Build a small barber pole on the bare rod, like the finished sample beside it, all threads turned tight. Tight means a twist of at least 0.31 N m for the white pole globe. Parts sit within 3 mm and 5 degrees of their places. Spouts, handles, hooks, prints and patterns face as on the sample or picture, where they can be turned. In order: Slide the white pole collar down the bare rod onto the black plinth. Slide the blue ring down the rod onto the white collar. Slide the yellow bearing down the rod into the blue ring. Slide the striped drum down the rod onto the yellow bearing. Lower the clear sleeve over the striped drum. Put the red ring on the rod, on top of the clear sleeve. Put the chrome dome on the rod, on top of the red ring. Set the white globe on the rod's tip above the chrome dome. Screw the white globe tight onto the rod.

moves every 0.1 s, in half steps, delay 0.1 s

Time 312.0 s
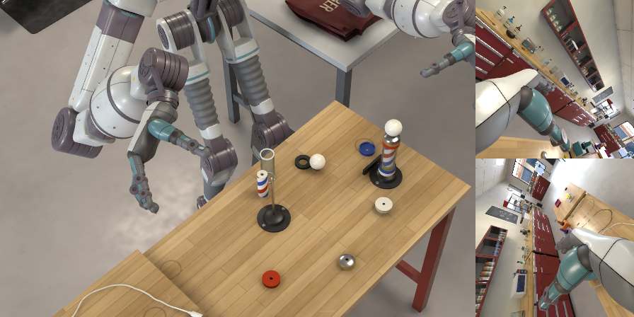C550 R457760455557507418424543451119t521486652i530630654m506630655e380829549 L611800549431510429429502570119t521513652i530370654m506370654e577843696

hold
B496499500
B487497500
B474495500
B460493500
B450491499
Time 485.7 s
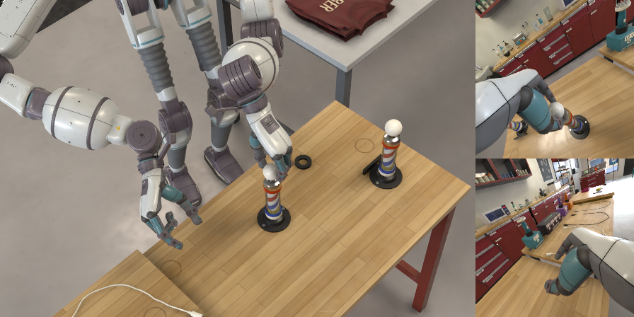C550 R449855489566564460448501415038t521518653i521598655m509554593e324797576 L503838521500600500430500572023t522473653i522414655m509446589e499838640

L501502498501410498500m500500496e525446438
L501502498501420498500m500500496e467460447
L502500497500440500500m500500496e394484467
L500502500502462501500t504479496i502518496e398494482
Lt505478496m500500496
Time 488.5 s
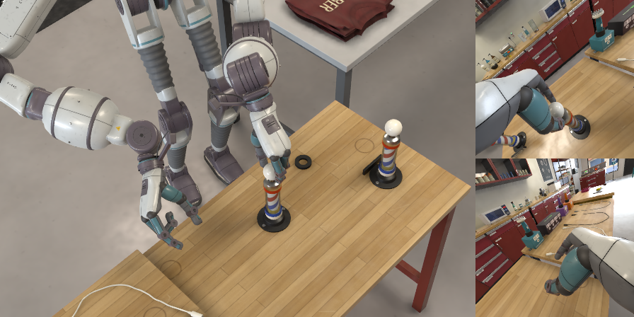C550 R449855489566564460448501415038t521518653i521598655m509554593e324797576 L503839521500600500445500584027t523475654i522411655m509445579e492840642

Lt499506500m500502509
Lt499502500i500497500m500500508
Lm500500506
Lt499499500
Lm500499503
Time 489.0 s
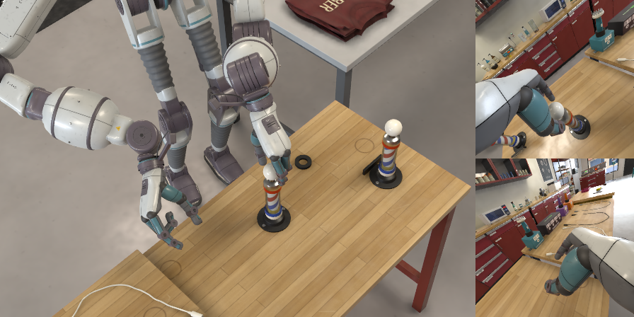C550 R449855489566564460448501415038t521518653i521598655m509554593e324797576 L503839521500600500445500584037t522482654i521403655m509446591e492840642

hold
hold
L500500500500498500500
L500500500500484500500e509496494
L500502500500464500500t500498500i500502500e527488488
L501502498500444500500t500495500i500505500e543476473
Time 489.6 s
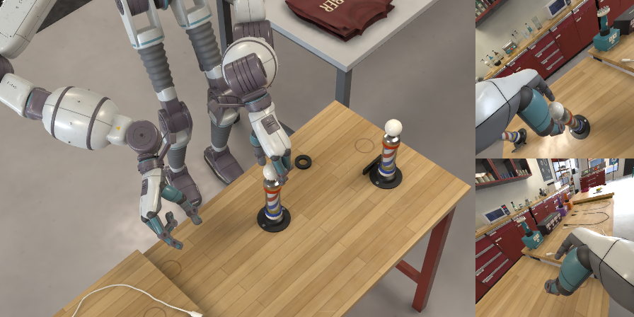C550 R449855489566564460448501415038t521518653i521598655m509554593e324797576 L503839521500600500438500579037t521481653i521403655m509445593e493840642

L498500499499428502500i500505500e548464456
L500502500502420501500t500495500i501505500e544452446
L503498500502422501500t500496500i501506500e516450442
L501496498500436500500t500496500i501506500e447470457
L497500500500454500500t500501500i500506500e395490476
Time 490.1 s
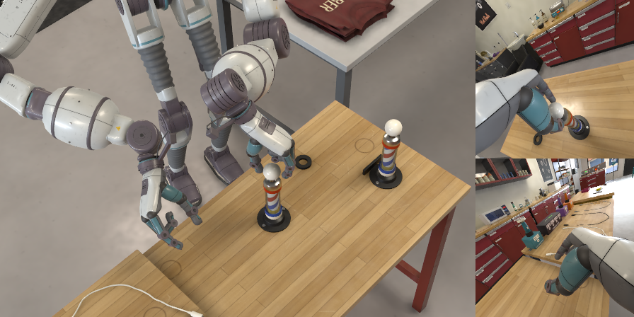C550 R449855489566564460448500415038t521518653i521598655m509554593e324797576 L504839521500600499403500524028t521476654i522411655m509445593e503830631

L497500500501474498500i500505500
Lt500499500i500501500e469498494
L502502501t500491498i501508498m500500499
Lt501484497i502514496m500501496
Lt502480496i503519495
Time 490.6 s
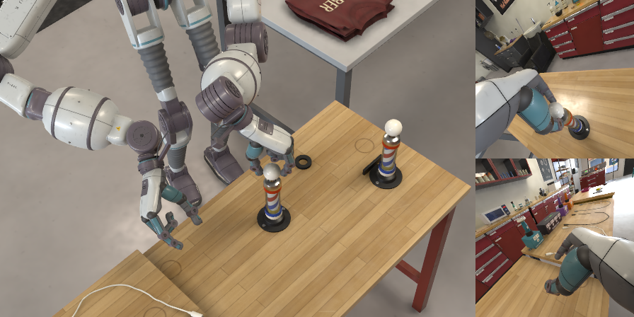C550 R449855489566564460448501415038t521518653i521598655m509554593e324797576 L503839521500600500400500507025t521475653i523415655m509445593e488829628

Lm500500496
Lt501481496m500500496
L497498500m500500496
Lm500500496
hold
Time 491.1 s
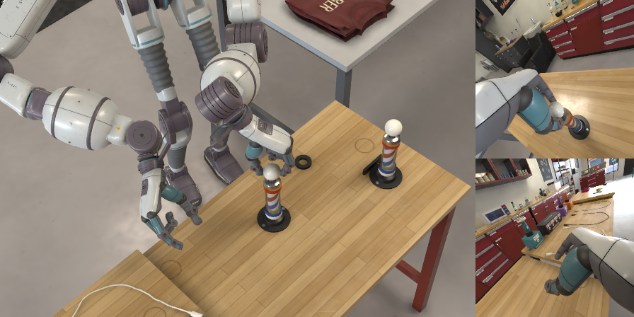C550 R449855489566564460448501415038t521518653i521598655m509554593e324797576 L503839521501600500400501508022t522473653i523415655m509446586e488829628

Lm500500496
hold
L498498499500510500500m500500496e520502503
L498496499500526500500e557506511
L498496499500546503500e601506519
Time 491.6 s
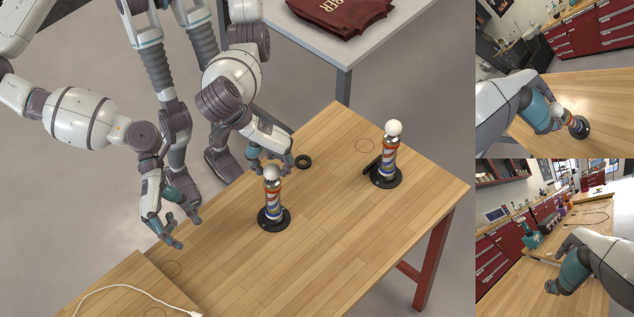C550 R449855489566564460448501415038t521518653i521598655m509554593e324797576 L503839521501600500401501513021t521472653i523415655m509446580e490829628

L500498500500566503500i503519495m500499499e614508532
L499498502500578503500e556528548
L497498500500582503500e476548555
L497498500499574502500e428550548
L497496500499558502500e415534533
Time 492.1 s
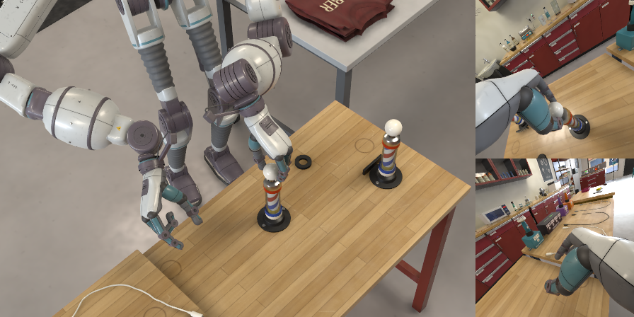C550 R450855489566564460448501415038t521518653i521598655m509554593e324797576 L503839521500600501429500570022t521472653i523415655m509445579e505835638

L499498502499536502500e431518518
hold
hold
L499498502500500500500
hold
L499496502t501491499i501510498
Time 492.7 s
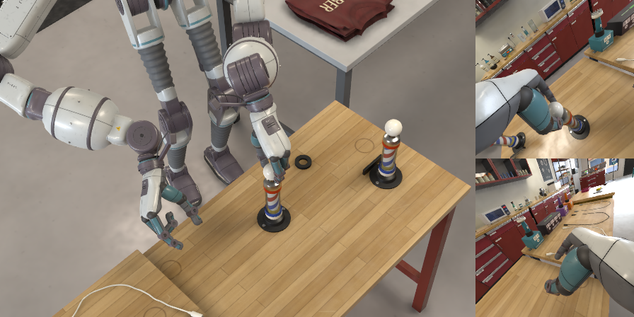C550 R449855489566564460448501415038t521518653i521598655m509554593e324797576 L503839521500600500446500584022t521472653i523415655m509445579e492840643

L500492500t500501500i500501500
Li500499500
L499494502
Lt500500499
Lt500501500i500500499
L500502500500490500500t500505500i499496499m500500501e501498498
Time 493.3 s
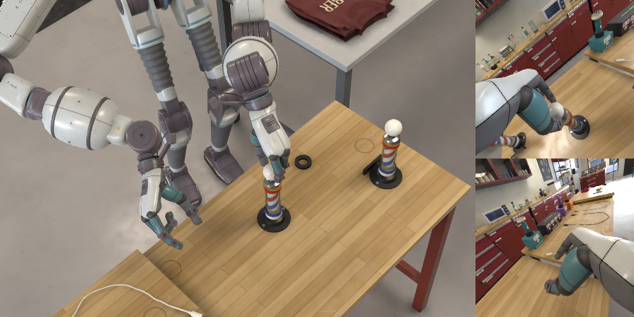C550 R449855489566564460448501415038t521518653i521598655m509554593e324797576 L502838521500600500446500584025t521474653i523412655m509445579e492840642

L500502500500474500500t501508500i499490499m500501506e516494492
L500502500500454500500t501496500i499498500m499501514e537484481
L502500501500436500500i500498500e547470465
L501498498500424500500t500494500i499499500e546456450
L501500498502418501500t500495500e538448441
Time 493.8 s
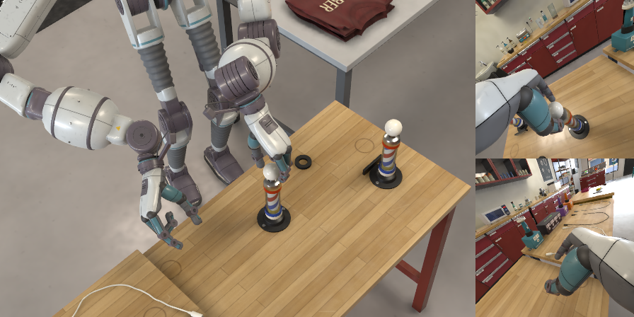C550 R449855489566564460448500415038t521518653i521598655m509554593e324797576 L502838521500600500422500563028t521475653i522407654m508446591e498837638

L501500498502426501500t500501500i500500501e480460447
L501498498500444500500t501496500i501506500m500500499e410482466
L497498500503466500500t502488498i502513499m501500496e402494483
L496502502503484500500t502481496i502518497
L502502501501496498500t502483496i502514497m500500496
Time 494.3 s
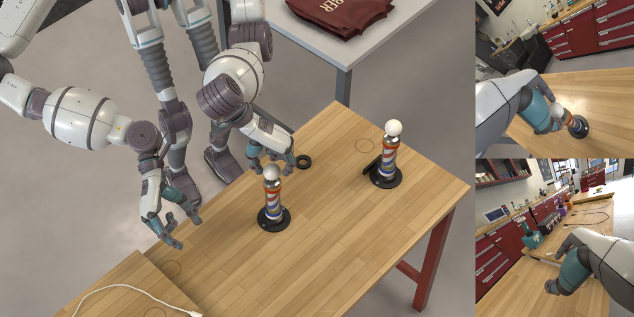C550 R449855489566564460448501415038t521518653i521598655m509554593e324797576 L503838521499600500400499510023t521472653i522411654m508446591e489829628

Lt502482496i502517496m500500496
Lm500500496
L501500498500510500500i502515497m500500496e519504505
L501500498500526500500m500500496e556508512
L503500500498546499500e601508522
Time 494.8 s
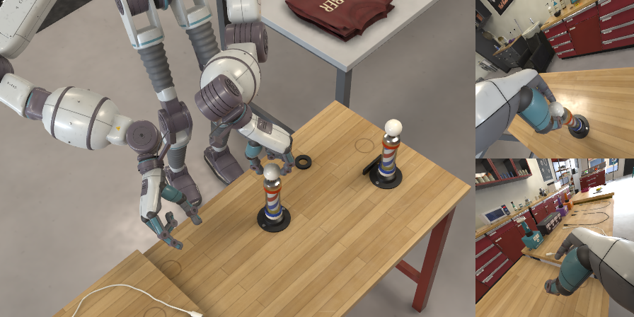C550 R449855489566564460448501415038t521518653i521598655m509554593e324797576 L502838521500600500400500509020t521470653i522412654m509446586e489829628

L503502500500566500500i502516497m500500496e617510534
L502502501502580501500e562528547
L500502500500584503500e479548557
L500502500499574502500t500481496m500499498e430550552
L500502500498558499500e418536535
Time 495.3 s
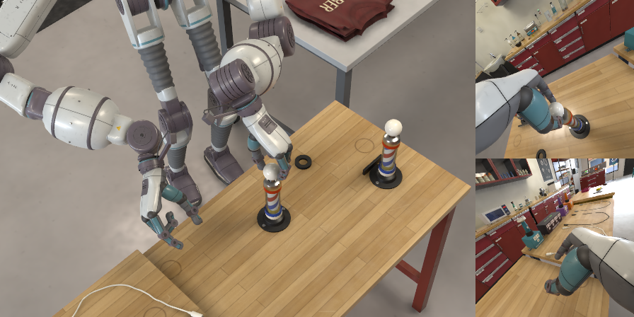C550 R449855489566564460448501415038t521518653i521598655m509554593e324797576 L502838521500600501419500559020t522470653i522413654m509446580e504835638

L501502498498536499500e433520519
L501502498497516500500
hold
L503504500500500500500
hold
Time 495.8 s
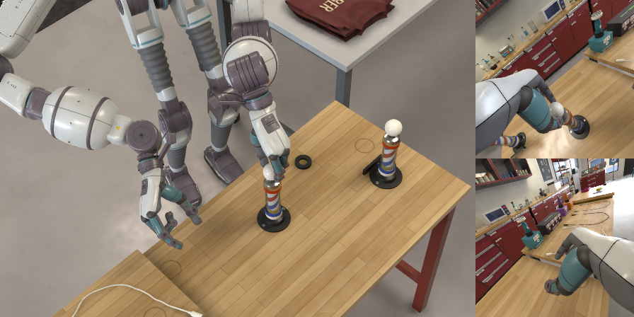C550 R449855489566564460448501415038t521518653i521598655m509554593e324797576 L502838521500600500446500584021t522470653i522413654m509445579e492840642

Lt500490498i501507499
L501504498t499500500i500501500
Lt500501500i500499500
hold
Lt500500499i500499500
Lt500501500i500499500
Lt500504500i499495500m500500501
Lt500510500i499490500m500501507
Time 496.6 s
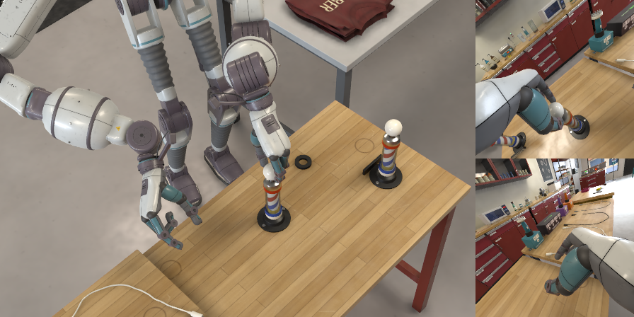C550 R449855489566564460448501415038t521518653i521598655m509554593e324797576 L502838521500600500446500584025t522473653i522411654m509445579e492840642

Lt500510500i499492500m500502509
Lt500505500i500496500m500502509
Lm500500507
Lm500499505
Lt500499500
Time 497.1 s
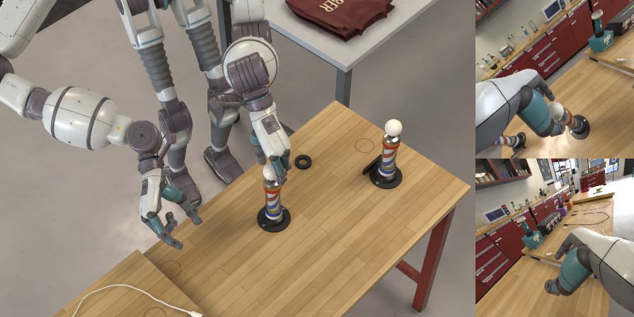C550 R449855489566564460448501415038t521518653i521598655m509554593e324797576 L502838521500600500446500584037t521482653i521403654m509447588e492840642

Lm500499502
hold
hold
L500500500500492500500e502498497
L500502500500476500500e518494493
L500502500500454500500t500497500i500503500e537484481
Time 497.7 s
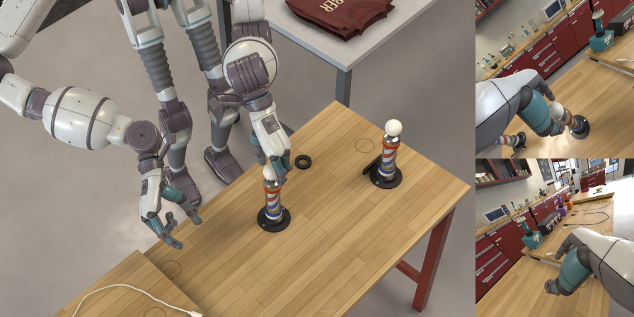C550 R449855489566564460448501415038t521518653i521598655m509554593e324797576 L502838521500600500445500584037t522481653i521403654m509445593e492840642

L501500498500434500500t500495500i500505500e547470465
L501500498500422500500e546458450
L503500500502420501500t500496500i501505500e542448442
L500500500502428501500t500496500i501505500
L501496498500444500500e415480466
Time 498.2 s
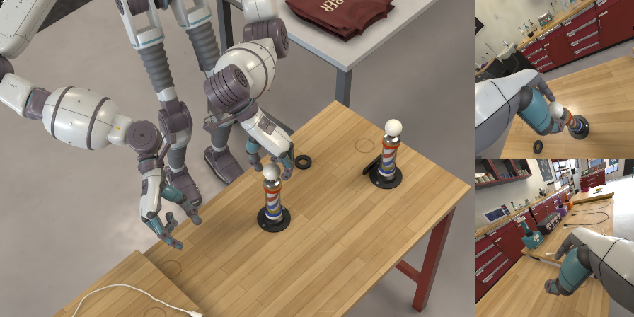C550 R449855489566564460448501415038t521518653i521598655m509554593e324797576 L503839521500600500407500537030t522477653i522408655m509445593e503832633

L496498502503464500500t500501500i500504500e398496482
Li500504500
Li500504500
Lt500495499
L500502500500500500500t501488498i501510498m500500497
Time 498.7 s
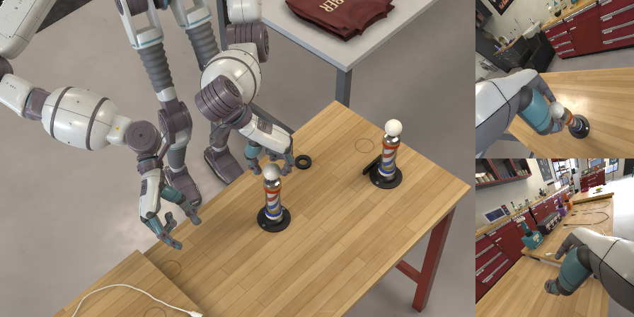C550 R449855489566564460448501415038t521518653i521598655m509554593e324797576 L503839521500600500400500508028t521477653i522412655m509445593e489829628

Lt501482497i502515496m500501496
Lt501481497i502516496
Lt501481497i502518496m500500496
L500500500500504500500m500500496
L500500500500518500500t502483496i503519495m500500496e534504508
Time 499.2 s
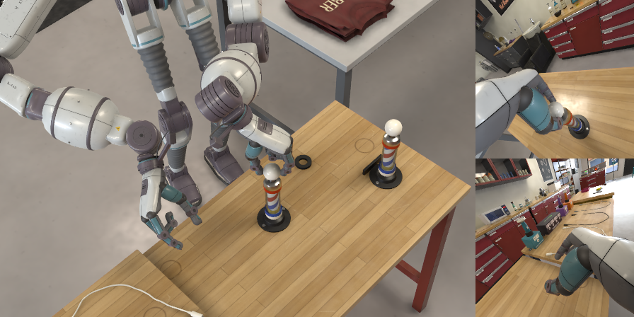C550 R449855489566564460448501415038t521518653i521598655m509554593e324797576 L503839521500600500400500508022t521472653i522414654m509446588e489829628

L500500500500534500500m500500496e578506517
L501500498500556500500e618504527
L500500500500574500500m500500496e587520541
L498500499499580502500e513540553
L496498499499578502500m500499497e447552553
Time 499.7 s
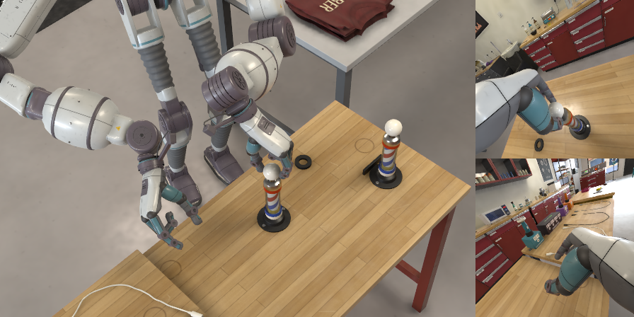C550 R449855489566564460448501415038t521518653i521598655m509554593e324797576 L503839521501600501408501540022t521473653i523415654m509446583e507831634

L497498500499564502500e421542541
L497498500497548500500e418528525
L500500500497528500500e445514513
hold
hold
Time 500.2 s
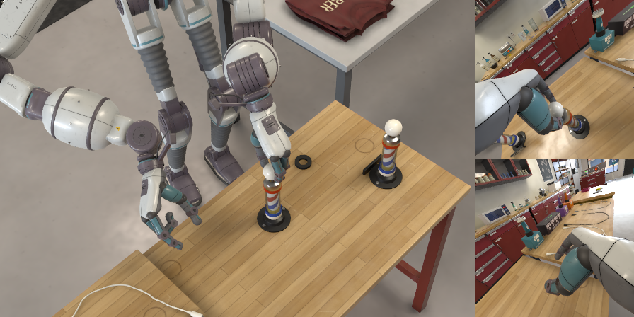C550 R449855489566564460448501415038t521518653i521598655m509554593e324797576 L503839521500600500446500584022t521472653i522414654m509445580e492840642

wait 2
L498496499t501486498i502514497m500500499
Lt501495499i501506499
Lt500501500i500499500m500500501
L499496502m500500501
Li500499500
L500500500501498498500t500501500
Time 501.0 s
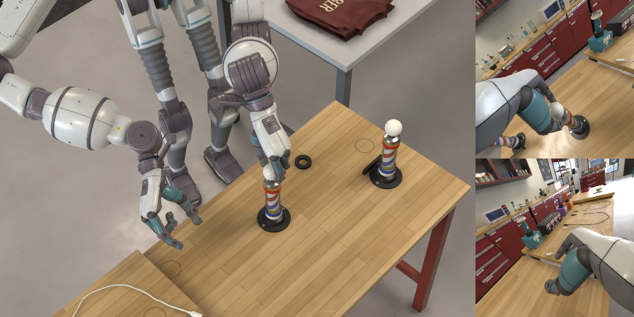C550 R449855489566564460448501415038t521518653i521598655m509554593e324797576 L503839521500600500446500584025t521474653i522413655m509445579e491840642

L500502500501484498500t500503500i500498500e504496495
L500502500500468500500t500498500i500499500m500501513e512492491
L500502500500450500500t500495500e525484481
L502500501500434500500e534472465
L503500500500426500500t500501500e532464454
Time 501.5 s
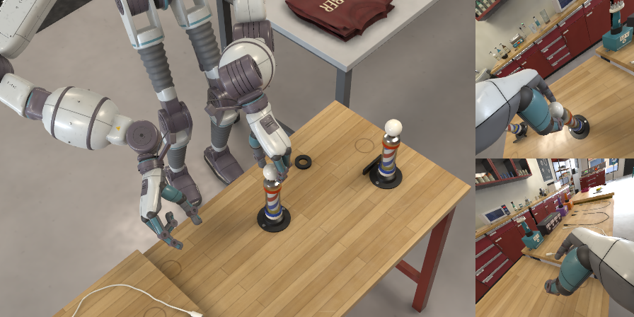C550 R449855489566564460448501415038t521518653i521598655m509554593e324797576 L502839521500600500429500570024t521473653i522411655m509446590e494838640

L501500498500428500500t501495499i501507499m500500499e526458449
L501500498502442501500t502487497i502514497m500500496e514462455
L501498498502458501500t502481496i502518496
L500498500500478500500m500500496
L500498500501492498500t502481496m500500496
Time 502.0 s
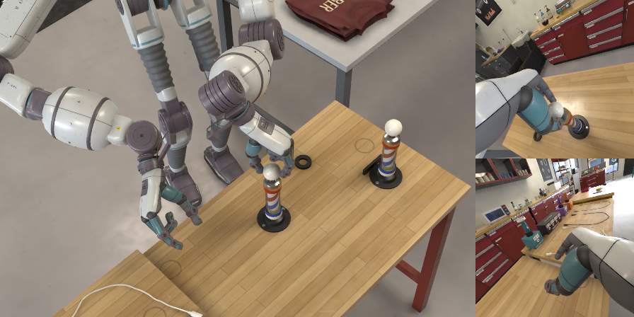C550 R449855489566564460448501415038t521518653i521598655m509554593e324797576 L503839521500600500402500520022t521472653i523414654m509446589e498830630

Li502516496m500500496
L500498500m500500496
L500498500500502500500m500500496
L500498500500510500500e519500505
L500498500500518500500m500500496e544500508
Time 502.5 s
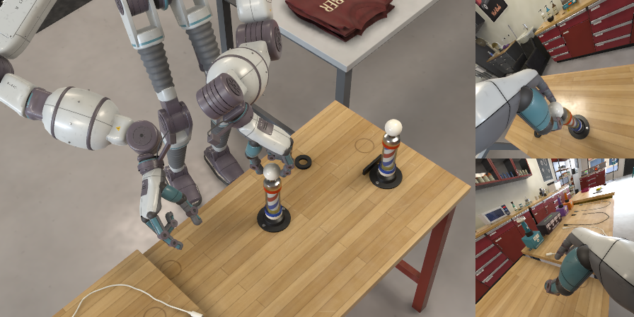C550 R449855489566564460448501415038t521518653i521598655m509554593e324797576 L503839521500600500402500517022t520472653i522414654m509446583e497829629

L500498500500530500500e570496511
L500498500500538500500
L502498501500542500500m500499498e525516527
L500498500499542502500e496528532
L500498500499542502500e480530533
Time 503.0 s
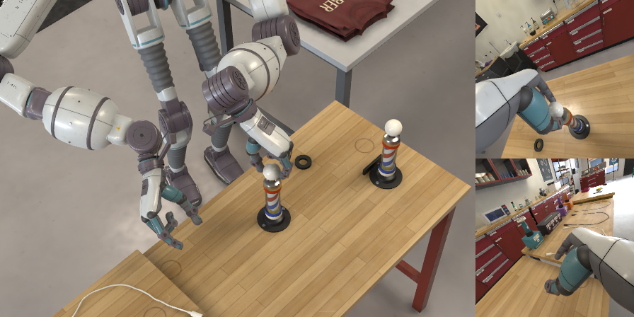C550 R449855489566564460448501415038t521518653i521598655m509554593e324797576 L503839521501600501410500544022t521472653i522414654m509445579e509830633

L500498500500542500500e470530530
L500498500498534499500e469524524
L500498500498524499500e474518518
hold
hold
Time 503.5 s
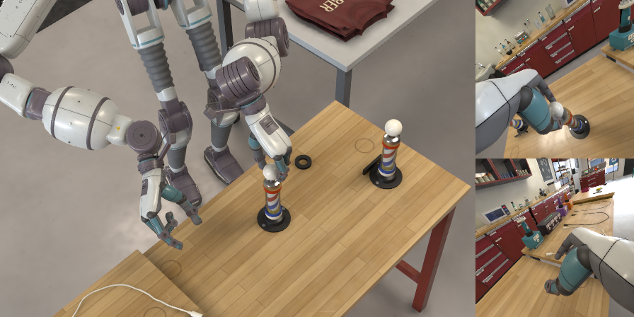C550 R449855489566564460448501415038t521518653i521598655m509554593e324797576 L503839521500600500428500570022t522472653i522414654m509445578e502837640

hold
L500496500t500491498i501508498
L500494500t500499500i500500501
Lt500501500i500499500
hold
Lt500501500i500499500
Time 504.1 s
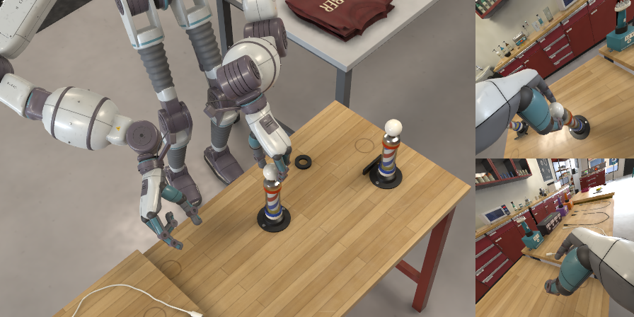C550 R449855489566564460448501415038t521518653i521598655m509554593e324797576 L502838521500600500430500572024t521473653i522412655m509445578e502837640

Lt500497500i500502500m499501515
L500502500500486500500t500489499i501509499m500501512e499496494
L500502500500468500500t501482497i502516497m500500506e505486484
L500502500500448500500t502481496i503518496m500500496e517474468
L500504500502436501500t503481496i503519496m500500496e521464456
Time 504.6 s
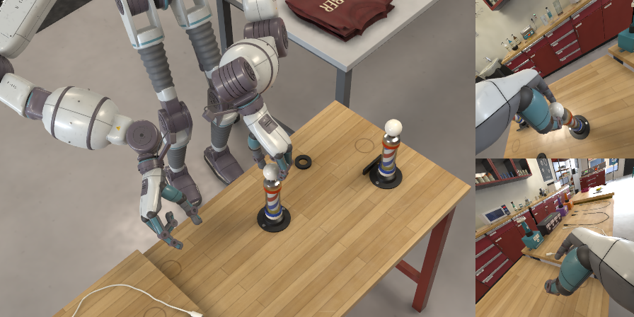C550 R449855489566564460448500415038t521518653i521598655m509554593e324797576 L502838521500600500420500560021t521471653i522413655m509446588e502836638

L503502500502444501500m500500496e514464458
L501502498500458500500i502519495m500500496e509470469
L500504500500476500500
Lm500500496
hold
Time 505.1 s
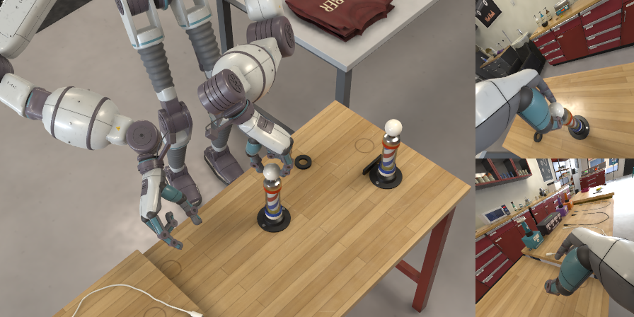C550 R449855489566564460448501415038t521518653i521598655m509554593e324797576 L503838521500600499403501525021t521471653i523414655m509446582e506828630

hold
L500504500502512501500m500498498e525498504
L500504500502526501500
L500504500500540500500e514520528
L500504500500550500500e490536540
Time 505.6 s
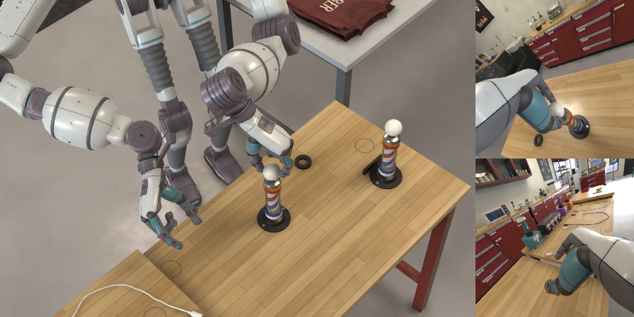C550 R449855489566564460448501415038t521518653i521598655m509554593e324797576 L503838521500600500407500536021t522471653i522414654m509444578e509828630

L498504499500556500500e473540542
L498504499500556500500e460540540
L500502500498546499500e455534533
L500504500498532499500e459524524
L500504500498518499500
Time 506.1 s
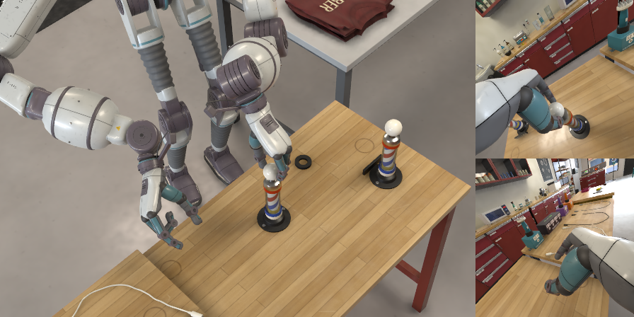C550 R449855489566564460448501415038t521518653i521598655m509554593e324797576 L503838521500600500431500573022t522471653i522414654m509444578e502837639

hold
hold
L501504498500502500500
hold
Lt501485497i502514497
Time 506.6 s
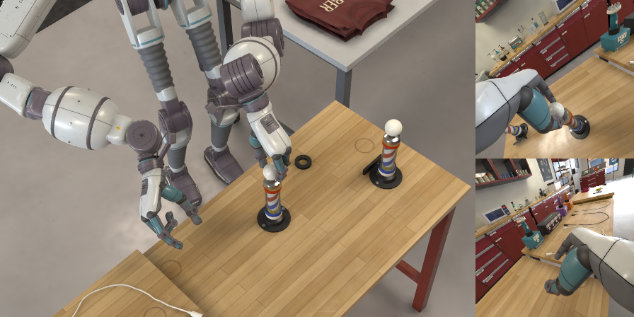C550 R449855489566564460448500415038t521518653i521598655m509554593e324797576 L503838521500600500435500576022t522471653i522414654m509444578e500838641

L500504500t500495499i500505499
Lt500501500i500499500
hold
Lt500501500i500499500
hold
Lt500503500i500497500
Lt500507500i499493500m500501504
Lt500510500i499490500m500501507
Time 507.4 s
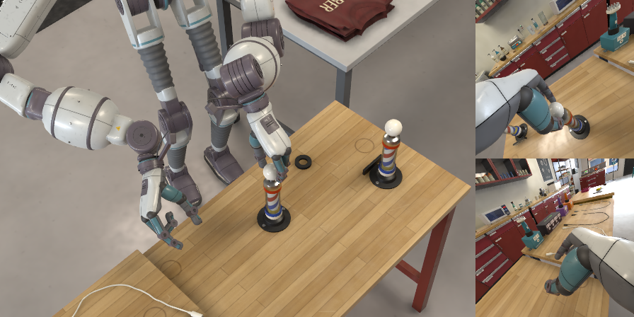C550 R449855489566564460448501415038t521518653i521598655m509554593e324797576 L502838521500600500435500576025t522473653i522412655m509444578e500838641

Lt499507500i499494500m500499508
Lt500502500m500500507
Lm500500507
Lt500499500m500501505
Lm500501504
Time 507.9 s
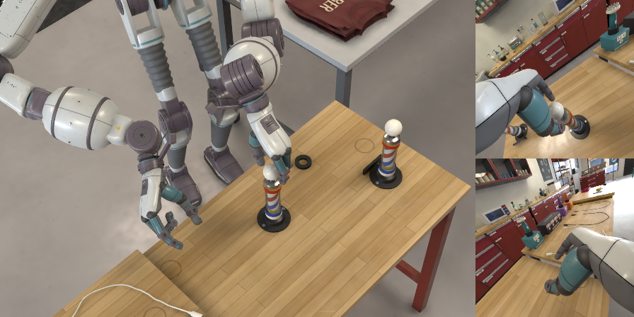C550 R449855489566564460448501415038t521518653i521598655m509554593e324797576 L503838521500600500435500576037t522482653i521403655m509445589e500838641

hold
hold
L500500500500496500500t499498500i500502500
L500502500500478500500t500495500i501505500e498494489
L498502499500456500500e514482475
L498502499502430501500t500495500i500505500e532460454
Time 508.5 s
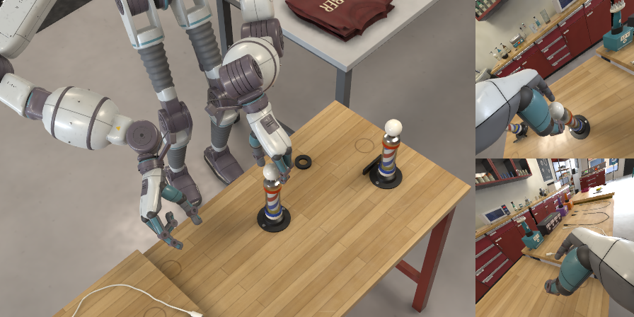C550 R449855489566564460448500415038t521518653i521598655m509554593e324797576 L503839521500600500430500572034t521480653i521405655m509446592e500838640

L501500498502412501500t500496500i500505500e530444437
L504498498500422500500t500496500e474460448
L503498500500442500500t500496500i501505500e403486469
L497500500501468498500t500500499i500505500e405498486
L496502502502488497500i500504500
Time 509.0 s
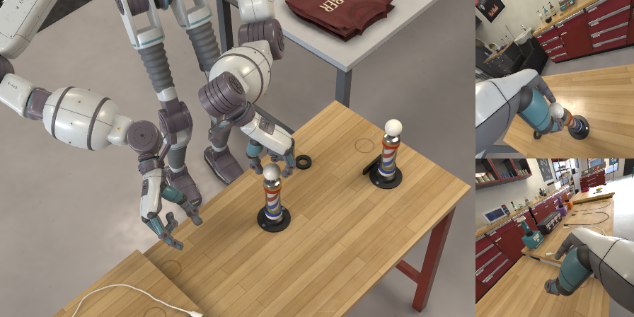C550 R450855489566564460448501415038t521518653i521598655m509554593e324797576 L503839521499600499401499515026t521475654i522412655m509446592e495829629

Lt500497499i500503499
Lt501489499i502510498m500500498
L500500500500502500500t501482497i502516496m500501496
L499500502500514500500t501480496i502517496e530504507
L500500500500530500500i502517496m500500496e572506515
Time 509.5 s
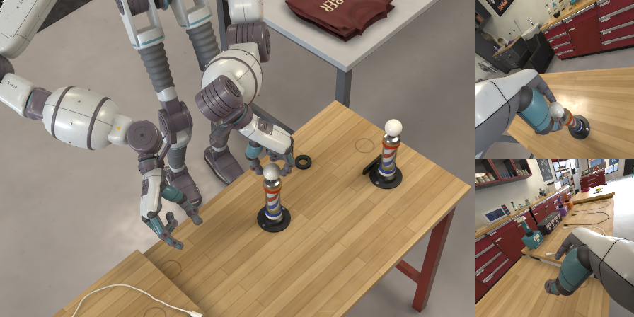C550 R450855489566564460448500415038t521518653i521598655m509554593e324797576 L503839521500600500400500510022t521473653i523414654m509446591e490829628

L501500498500552500500i503518496m500500496e613504523
L500500500500572500500m500500496e591516539
L500500500500580503500m500500496e520538553
L497500500500580503500e452552554
L499500502499568502500t502481496m500500496e422546543
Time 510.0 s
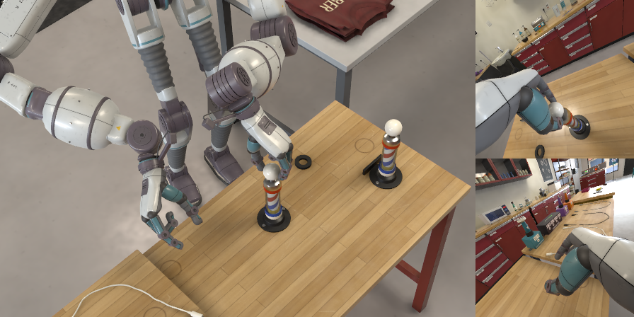C550 R450855489566564460448500415038t521518653i521598655m509554593e324797576 L503839521500600501418500557021t521472653i523414654m509446584e507833636

L500500500497552500500e415530528
L500500500498532499500e438514515
Lm500499498
hold
hold
